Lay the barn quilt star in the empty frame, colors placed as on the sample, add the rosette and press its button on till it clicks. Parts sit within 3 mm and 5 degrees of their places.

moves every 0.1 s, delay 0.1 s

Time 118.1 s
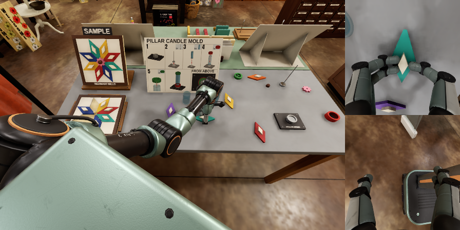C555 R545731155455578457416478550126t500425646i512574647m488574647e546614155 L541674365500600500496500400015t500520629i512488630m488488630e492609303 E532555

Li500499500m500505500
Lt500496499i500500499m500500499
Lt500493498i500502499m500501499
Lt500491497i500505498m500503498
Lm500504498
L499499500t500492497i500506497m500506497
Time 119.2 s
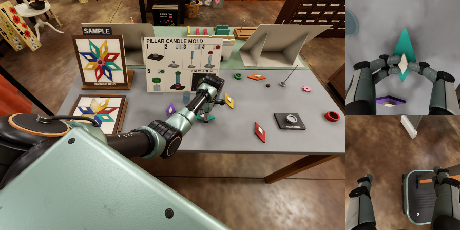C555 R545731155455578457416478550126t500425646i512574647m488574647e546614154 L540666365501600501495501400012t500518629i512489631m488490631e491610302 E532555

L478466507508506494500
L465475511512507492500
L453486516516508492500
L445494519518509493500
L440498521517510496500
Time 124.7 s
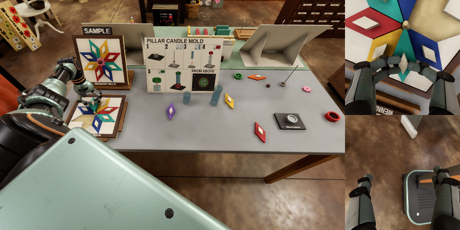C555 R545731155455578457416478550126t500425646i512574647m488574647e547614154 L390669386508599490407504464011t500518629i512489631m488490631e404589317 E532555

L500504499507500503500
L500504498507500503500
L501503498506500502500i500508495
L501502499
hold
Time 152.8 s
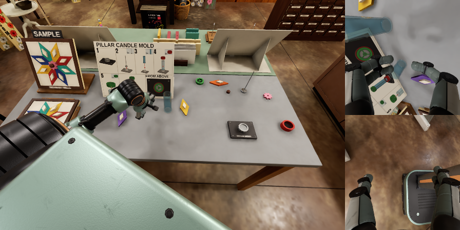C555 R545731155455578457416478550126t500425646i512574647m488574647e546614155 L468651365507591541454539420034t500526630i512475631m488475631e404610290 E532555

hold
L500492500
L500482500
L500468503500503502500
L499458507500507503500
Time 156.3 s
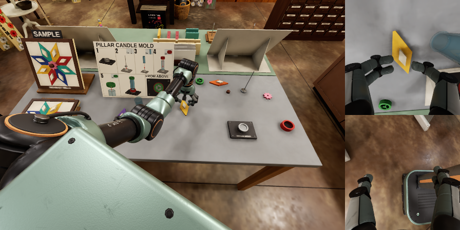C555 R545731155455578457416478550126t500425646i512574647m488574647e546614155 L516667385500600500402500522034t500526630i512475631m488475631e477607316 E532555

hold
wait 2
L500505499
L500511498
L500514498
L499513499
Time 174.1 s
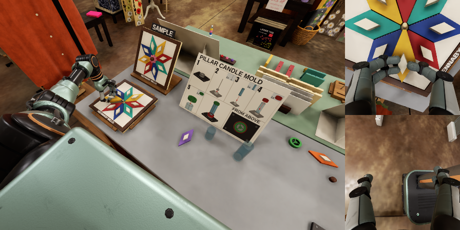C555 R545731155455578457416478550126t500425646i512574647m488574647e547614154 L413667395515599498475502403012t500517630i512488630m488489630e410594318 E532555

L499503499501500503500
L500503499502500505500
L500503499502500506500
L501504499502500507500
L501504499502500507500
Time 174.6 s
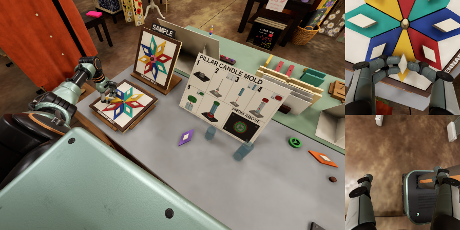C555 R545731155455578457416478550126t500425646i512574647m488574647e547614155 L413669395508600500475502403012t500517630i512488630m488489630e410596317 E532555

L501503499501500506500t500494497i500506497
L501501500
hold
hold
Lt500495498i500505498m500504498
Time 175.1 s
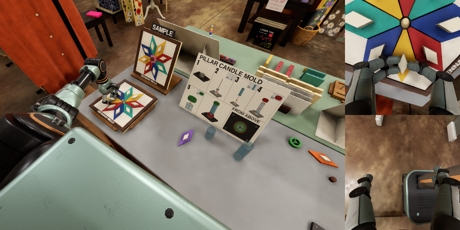C555 R545731155455578457416478550126t500425646i512574647m488574647e547614155 L413671395501600501475501403012t500517630i512488630m488489630e411597317 E532555

Lt500498499i500502499m500502499
L500499499t500501500i500499500m500499500
Lt500502500i500498500m500498500
Lt500503500i500496500m500496500
Lt500504500i500495500m500495500
Lt500504500i500494500m500494500
Lt500504500
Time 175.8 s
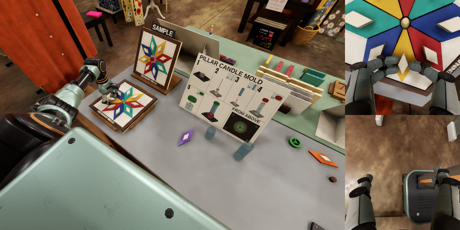C555 R545731155455578457416478550126t500425646i512574647m488574647e547614155 L413671395501600501475501403021t500522630i512484630m488484631e410597316 E532555

Lt500502500
Lt500499500i500496501
Lt500497500
hold
L501498500i500497501
L501496500i500497501
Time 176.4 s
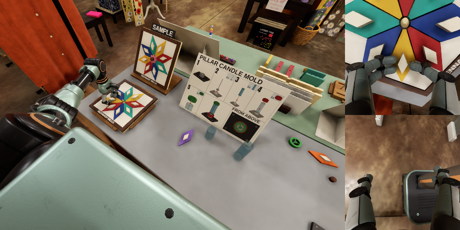C555 R545731155455578457416478550126t500425646i512574647m488574647e547614155 L413670395501600501475502403023t500521630i512481630m488481631e410597316 E532555

L501494500t500503500i500494501m500496500
L500488499t500512500i500488500m500488500
L500481499t500512500m500488500
L500470499503501501500
L501461499506501502500i500497500
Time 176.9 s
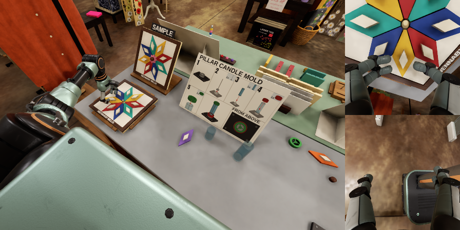C555 R545731155455578457416478550126t500425646i512574647m488574647e547614154 L413663395501600503474503403045t500532630i512469631m488470631e406594315 E532555

L504454500511501503500m500498500
L509452502516500504500
L521453505520501504500
L534458509521502503500
L545470511517502500500
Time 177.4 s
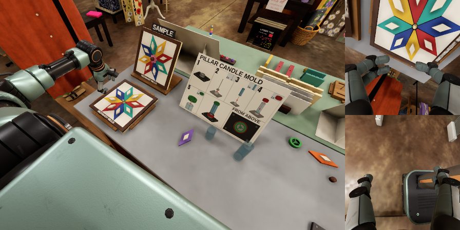C555 R546731155455578457416479550126t500425646i512574647m488574647e547614155 L421640398494595531471528408048t500533630i512468631m488468631e389571311 E532555

L552481513512502498500
L557487509507502496500
L562487501504503494500
L562486488502503494500
L560486475502503494500
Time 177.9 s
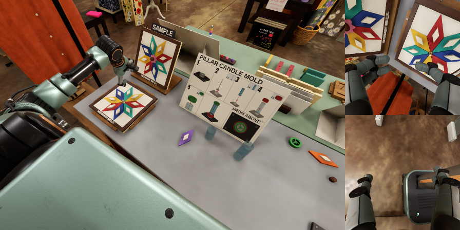C555 R545730155455578457416479550126t500425646i512574647m488574647e547614154 L449632400502590543470541414048t500533630i512468631m488468631e402593312 E532555

L553486468501503496500
L543488467500502498500
L532491473500501499500
L522495480
L512497488
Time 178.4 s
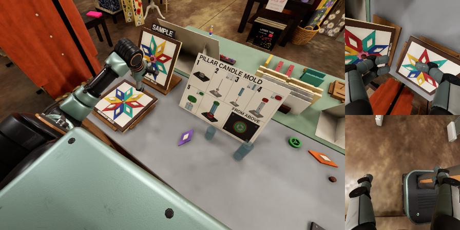C555 R545731155455578457416478550126t500425646i512574647m488574647e546614155 L470627386507590544470544415048t500533630i512468631m488468631e413605310 E532555

L505498495
hold
hold
hold
hold
B500499499
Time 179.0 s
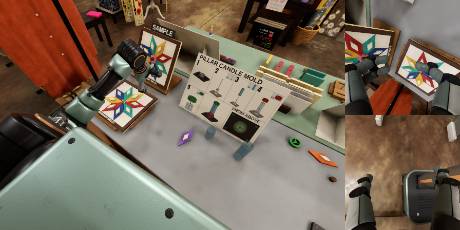C555 R545731155455578457416478550126t500425646i512574647m488574647e546614155 L471627385507590544470543415048t500533630i512468631m488468631e415607310 E532555

B500492493
B501479482
B502465470
B503453460
B502444452
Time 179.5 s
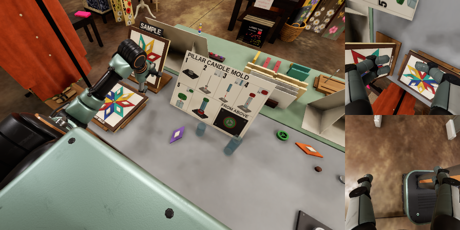C555 R546730155455578457416479550126t500425646i512574647m488574647e548614154 L472627385507590543470543415048t500533630i512468631m488468631e417607309 E532555

B502436445
B502435443
B502435443
B501441448
B502447454
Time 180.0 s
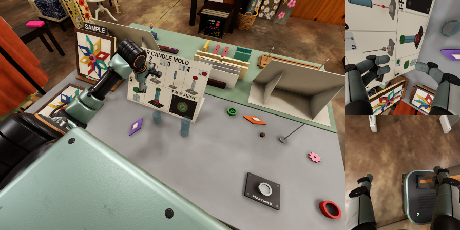C555 R545731155455578457416478550126t500425646i512574647m488574647e546614155 L471627385507590544470543415048t500533630i512468631m488468631e414606310 E532555

B502458463
B501472475
B500486487
B502492492
B506487487
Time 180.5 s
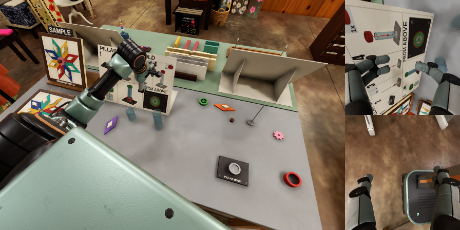C555 R545731156455578458416478550126t500425646i512574647m488574647e546614155 L471626386507590544470544415048t500533630i512468631m488468631e414606311 E532555

B512474476
B517460465
L511497497 B521450456
B522444450
B524439444
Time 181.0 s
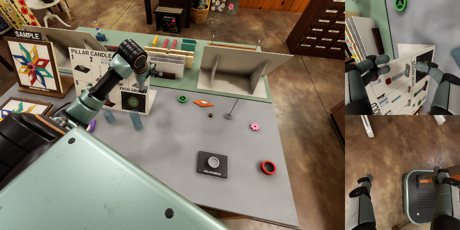C555 R546731155455578457416478550126t500425646i512574647m488574647e547614154 L472627385507590544470544415048t500533630i512468631m488468631e415607309 E532555

B523440445
B522443448
B520449454
B517457460
L498499499 B513468470
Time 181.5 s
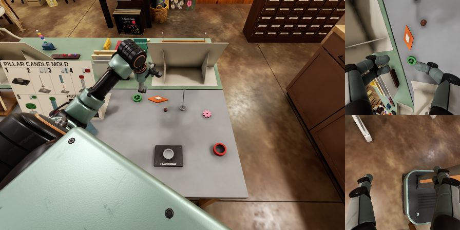C555 R545731155455578457416478550126t500425646i512574647m488574647e545614155 L471627385507590544470543415048t500533630i512468631m488468631e414606310 E532555

B508482483
hold
hold
hold
hold
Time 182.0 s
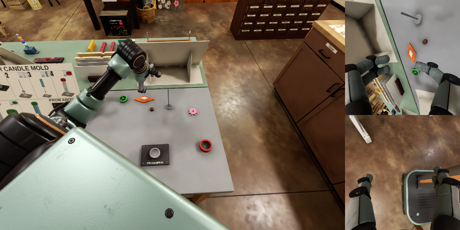C555 R546730155455578457416479550126t500425646i512574647m488574647e547614154 L471627385507590544470543415048t500533630i512468631m488468631e415606310 E532555

hold
hold
hold
hold
hold
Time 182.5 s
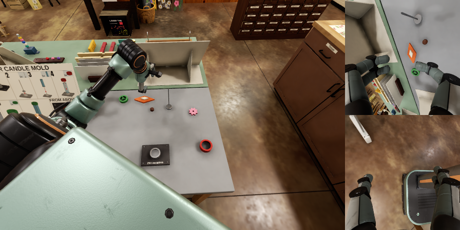C555 R545731155455578457416478550126t500425646i512574647m488574647e546614155 L471627385507590544470543415048t500533630i512468631m488468631e415606310 E532555

L505501498
L513502497
L524504495
L534507494500501499500
L546511491500502497500
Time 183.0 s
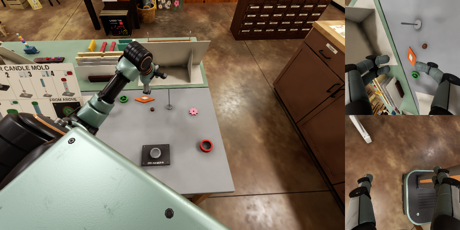C555 R545731155455578457416478550126t500425646i512574647m488574647e546614155 L480629384508590543470544415048t500533630i512468631m488468631e428615308 E532555

L554513490499503495500
L558513489499503493500
L559514489498504493500
L557518489496504495500
L554523491493503498500
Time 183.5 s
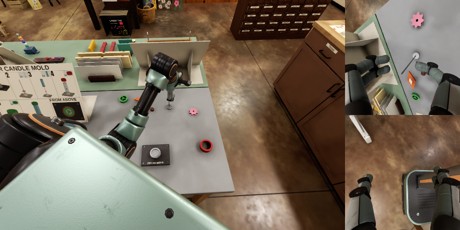C555 R545731155455578457416478550126t500425646i512574647m488574647e546614155 L509637379519590539469543416048t500533630i512468631m488468631e460623299 E532555

L546529493487502503500
L536532495483502507500
L524532498483501510500
L515532499484501510500
L510533499486501509500
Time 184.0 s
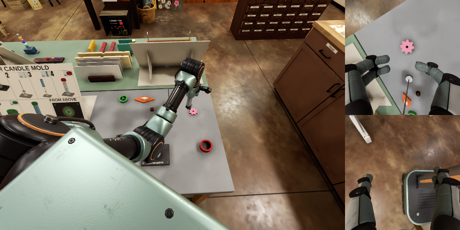C555 R545731155455578457416478550126t500425646i512574647m488574647e546614155 L526654376508599513463515408048t500533630i512468631m488468631e480615304 E532555

L505533499489501507500
L502531499493500505500
L500527499496500503500
L500518499
L500509499
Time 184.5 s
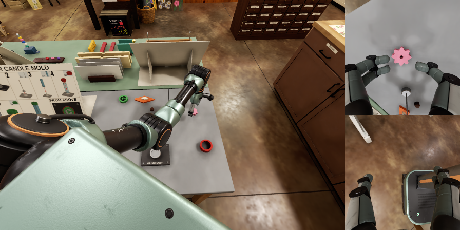C555 R545731155455578457416478550126t500425646i512574647m488574647e546614154 L528668376500600500461500408048t500533630i512468631m488468631e484610309 E532555

L499503500
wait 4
L499499499
hold
hold
L499499499
hold
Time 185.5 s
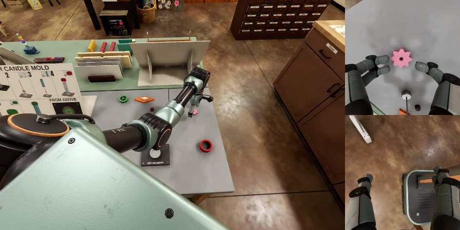C555 R545731155455578457416478550126t500425646i512574647m488574647e546614155 L528669376500600501461501408048t500533630i512468631m488468631e484610309 E532555

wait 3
L499505500
L500510500
L500512500
L500511500
L499509500
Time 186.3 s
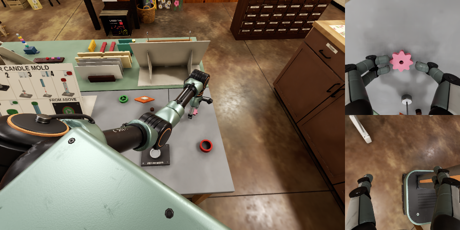C555 R545731155455578457416478550126t500425646i512574647m488574647e546614155 L528674376500600500461500408048t500533630i512468631m488468631e484609310 E532555

L499506500
hold
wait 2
Lt500496500i500504500m500504500
Li500505500m500505500
hold
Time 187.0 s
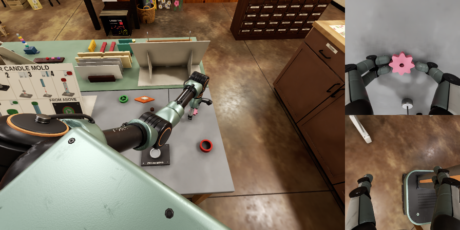C555 R545731155455578457416478550126t500425646i512574647m488574647e546614155 L528676376500600501461501408043t500531630i512470630m488471631e484609310 E532555

Lt500494500i500505500m500505500
Lt500498500i500501500m500501500
Lt500496499i500502499m500502499
L499501499t500494497i500505498m500504498
Lt500493497m500505498
L499500499i500506498m500506498
L499497499
L499493499
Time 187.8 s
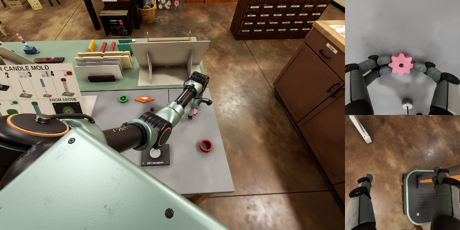C555 R545731155455578457416478550126t500425646i512574647m488574647e546614155 L528676376500600500461500408039t500528629i512472630m488473630e484609310 E532555

L499487499
L499481499
L499473499501500499500
L498466498504499497500
L496463497507497494500
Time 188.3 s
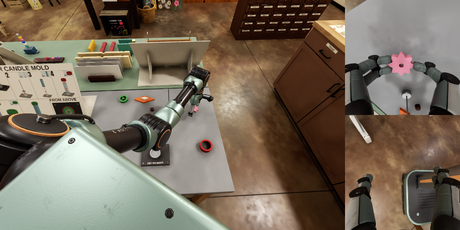C555 R545731155455578457416478550126t500425646i512574647m488574647e546614154 L528665376502600503462504408039t500528629i512472630m488473630e483611308 E532555

L494464495510497492500
L491466493513497491500
L488466491515497490500
L483466487515496489500
L477467484514495490500
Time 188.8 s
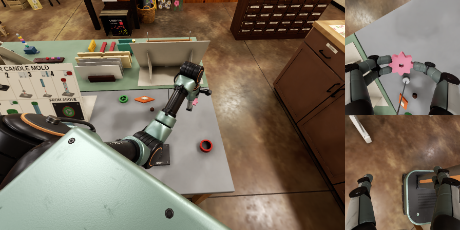C555 R545731155455578457416478550126t500425646i512574647m488574647e546614155 L524647373518595526470530410039t500528629i512472630m488473630e475622295 E532555

L465469479510494492500
L455473477506494496500
L446479480503493500500
L440483486501492503500
L437485497500491506500
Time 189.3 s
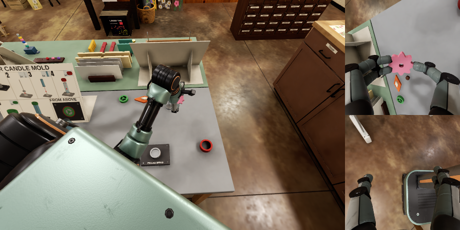C555 R545731155455578457416478550126t500425646i512574647m488574647e546614155 L500634363519590540483543411039t500528629i512472630m488473630e450627289 E532555

L440486508501492507500
L446487516501493506500
L454489519500495503500
L462491519500496501500
L470492516500497500500
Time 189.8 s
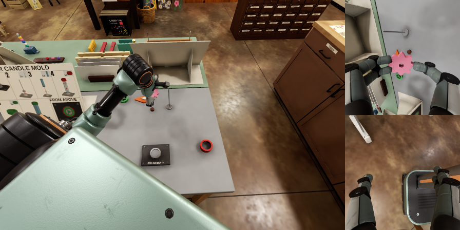C555 R545731155455578457416478550126t500425646i512574647m488574647e547614155 L475628370507590542489543410039t500528629i512472630m488473630e413610303 E532555

L479494512
L487496508
L494498503
hold
hold
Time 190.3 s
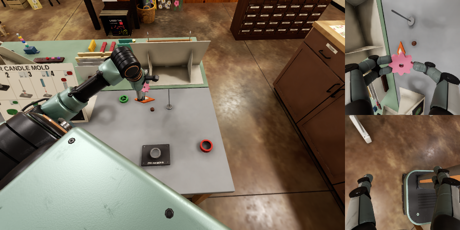C555 R545731155455578457416478550126t500425646i512574647m488574647e547614155 L468627374507590542491543410039t500528629i512472630m488473630e401597307 E532555

hold
hold
hold
L501499500
hold
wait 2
